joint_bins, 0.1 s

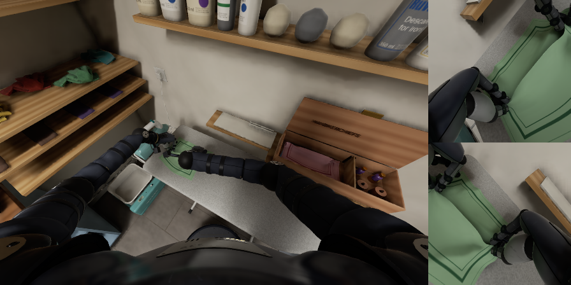R joints 45 -2 -85 74 7 -84 93, 493 93 924, 0 0 -100, 98 -22 0, 0, tips 15 36 125, 25 49 125, 6 50 126, -10 43 56, -22 42 51. L joints 35 35 -47 63 77 -46 -46, 587 245 895, 0 0 -100, -66 75 0, 0, tips 15 -35 125, 24 -47 125, 7 -54 126, -10 -40 66, -22 -39 60. Torso joints 901. Base. Head 0 54. Camera 123 0 1603, 58 0 -81, 0 -100 0

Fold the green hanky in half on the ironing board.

128 128 128 128 128 128 128 1 128 128 128 128 128 128 128 128 128 128 128 128 128 128 128 128 128 128 128 128 128 128 0 128 126 128 128 128 128 128 126 128 128 128 128 128 128 128 128 128 128 128 128 128
